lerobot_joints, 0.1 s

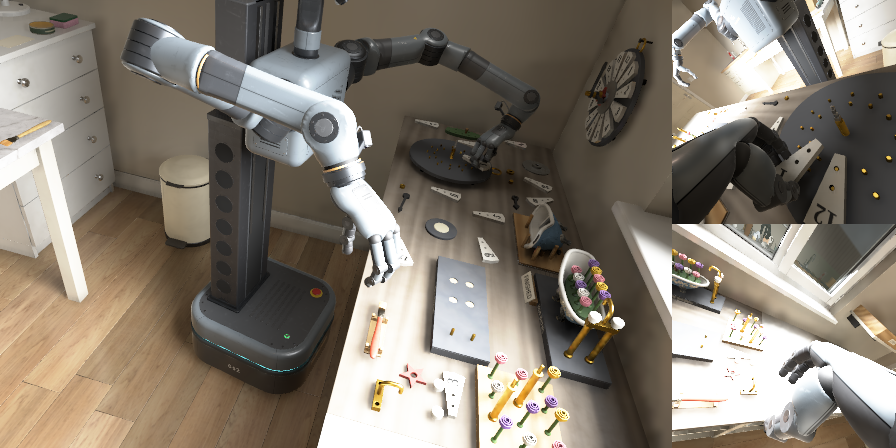R joints 62 142 -60 129 103 -50 35, 420 -506 1035, 0 -1 -100, 94 -35 0, 57, tips 17 10 123, 27 83 125, 6 84 125, -16 84 121. L joints 82 74 -93 67 141 -93 -118, 538 399 832, 1 -1 -100, 52 86 -1, 30, tips 17 -23 123, 26 -69 124, 6 -70 124, -14 -43 56. Torso joints 529. Base. Camera 534 -1080 1530, -23 77 -60, 91 39 15
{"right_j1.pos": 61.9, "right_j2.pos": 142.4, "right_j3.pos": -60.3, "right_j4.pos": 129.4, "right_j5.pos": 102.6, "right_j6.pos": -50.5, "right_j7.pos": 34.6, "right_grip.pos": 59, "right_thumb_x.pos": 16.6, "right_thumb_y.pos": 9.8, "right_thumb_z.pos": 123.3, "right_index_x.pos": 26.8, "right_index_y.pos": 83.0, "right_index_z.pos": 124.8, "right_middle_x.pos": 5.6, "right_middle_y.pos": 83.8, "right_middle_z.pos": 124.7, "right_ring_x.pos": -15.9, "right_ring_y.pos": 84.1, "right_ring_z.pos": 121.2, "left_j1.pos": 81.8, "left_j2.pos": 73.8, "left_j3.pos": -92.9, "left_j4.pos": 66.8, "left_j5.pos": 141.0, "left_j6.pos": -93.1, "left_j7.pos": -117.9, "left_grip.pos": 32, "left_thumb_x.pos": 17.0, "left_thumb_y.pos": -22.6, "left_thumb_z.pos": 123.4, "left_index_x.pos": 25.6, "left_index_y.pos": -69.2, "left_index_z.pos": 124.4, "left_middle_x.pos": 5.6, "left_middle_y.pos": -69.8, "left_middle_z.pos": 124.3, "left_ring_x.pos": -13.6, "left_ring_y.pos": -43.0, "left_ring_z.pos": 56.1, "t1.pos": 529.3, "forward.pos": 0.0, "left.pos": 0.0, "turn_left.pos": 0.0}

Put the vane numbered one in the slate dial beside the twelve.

{"right_j1.pos": 61.9, "right_j2.pos": 142.4, "right_j3.pos": -60.3, "right_j4.pos": 129.4, "right_j5.pos": 102.7, "right_j6.pos": -50.5, "right_j7.pos": 34.6, "right_grip.pos": 60, "right_thumb_x.pos": 17.2, "right_thumb_y.pos": 10.3, "right_thumb_z.pos": 123.7, "right_index_x.pos": 26.8, "right_index_y.pos": 83.0, "right_index_z.pos": 124.8, "right_middle_x.pos": 5.6, "right_middle_y.pos": 83.9, "right_middle_z.pos": 124.7, "right_ring_x.pos": -16.4, "right_ring_y.pos": 84.2, "right_ring_z.pos": 121.2, "left_j1.pos": 81.4, "left_j2.pos": 73.2, "left_j3.pos": -93.0, "left_j4.pos": 66.2, "left_j5.pos": 140.5, "left_j6.pos": -93.2, "left_j7.pos": -118.5, "left_grip.pos": 16, "left_thumb_x.pos": 19.0, "left_thumb_y.pos": -42.6, "left_thumb_z.pos": 118.4, "left_index_x.pos": 24.6, "left_index_y.pos": -59.7, "left_index_z.pos": 121.8, "left_middle_x.pos": 5.6, "left_middle_y.pos": -58.8, "left_middle_z.pos": 120.8, "left_ring_x.pos": -13.4, "left_ring_y.pos": -42.4, "left_ring_z.pos": 56.5, "t1.pos": 529.3, "forward.pos": 0.1, "left.pos": 0.0, "turn_left.pos": 0.0}
